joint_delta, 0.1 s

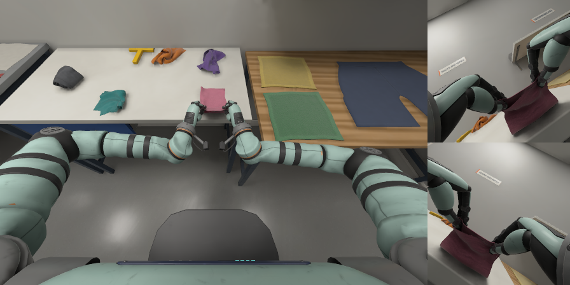R joints 54 43 -73 112 -24 -76 133, 552 -45 887, 77 34 -53, 57 0 82, 0, tips 11 32 106, 17 41 105, 4 42 107. L joints 65 45 -86 112 -16 -86 145, 552 42 887, 77 -34 -54, -57 0 -82, 0, tips 13 -35 105, 20 -43 106, 3 -39 106. Torso joints 202. Base. Head 0 50. Camera 159 0 1305, 50 0 -87, 0 -100 0

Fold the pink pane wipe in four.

R552515546545689494420500t503524491i499486494m500492496 L554547535553644538445500t502481492i497513494m501506497 B500500500
